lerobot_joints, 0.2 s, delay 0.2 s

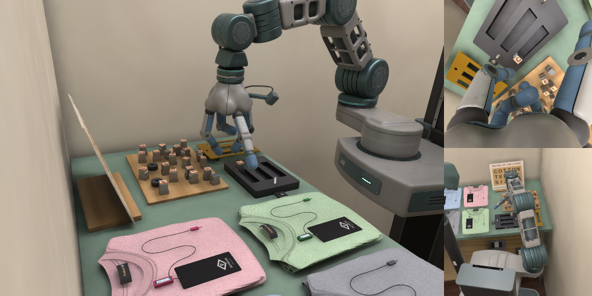R joints 88 -112 37 72 8 71 4, 499 4 66, 1 -5 -100, 97 22 0, 21, tips 0 -20 158, 126 0 136, 0 20 157, 23 0 98. Torso joints 542. Base. Camera 650 702 353, -18 -91 -37, -98 19 2
{"j1.pos": 88.3, "j2.pos": -112.2, "j3.pos": 37.5, "j4.pos": 72.2, "j5.pos": 7.8, "j6.pos": 70.9, "j7.pos": 3.7, "grip.pos": 13, "thumb_x.pos": 0.0, "thumb_y.pos": -19.9, "thumb_z.pos": 157.6, "index_x.pos": 126.2, "index_y.pos": 0.0, "index_z.pos": 135.8, "middle_x.pos": 0.0, "middle_y.pos": 20.0, "middle_z.pos": 157.3, "ring_x.pos": 23.4, "ring_y.pos": 0.0, "ring_z.pos": 98.0, "t1.pos": 541.8, "forward.pos": 0.0, "left.pos": 0.0, "turn_left.pos": 0.0}

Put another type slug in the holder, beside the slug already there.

{"j1.pos": 74.2, "j2.pos": -88.6, "j3.pos": 47.0, "j4.pos": 55.2, "j5.pos": 7.3, "j6.pos": 78.0, "j7.pos": -7.4, "grip.pos": 13, "thumb_x.pos": 0.0, "thumb_y.pos": -19.8, "thumb_z.pos": 157.6, "index_x.pos": 126.3, "index_y.pos": 0.0, "index_z.pos": 135.7, "middle_x.pos": 0.0, "middle_y.pos": 20.7, "middle_z.pos": 157.2, "ring_x.pos": 23.3, "ring_y.pos": 0.0, "ring_z.pos": 97.9, "t1.pos": 542.0, "forward.pos": 0.0, "left.pos": 0.0, "turn_left.pos": 0.0}
